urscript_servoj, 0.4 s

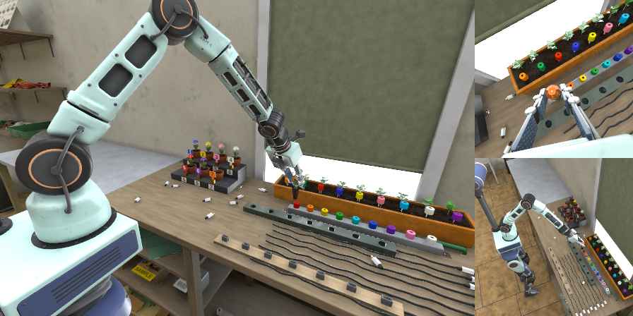R joints 26 38 -7 102 62 14 -72, 607 -311 155, 54 -17 -82, -29 -96 0, 33. Torso joints 442. Base. Camera -149 -494 516, 82 46 -35, 49 -87 -1
servoj([0.4575, 0.6636, -0.1308, 1.7748, 1.0904, 0.2428, -1.2524])
rq_move(195)
set_torso([0.442])
set_base([0.000, 0.000, 0.0000])

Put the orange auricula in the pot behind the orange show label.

servoj([0.3164, 0.5933, -0.0937, 1.8749, 1.0675, 0.1700, -1.1748])
rq_move(198)
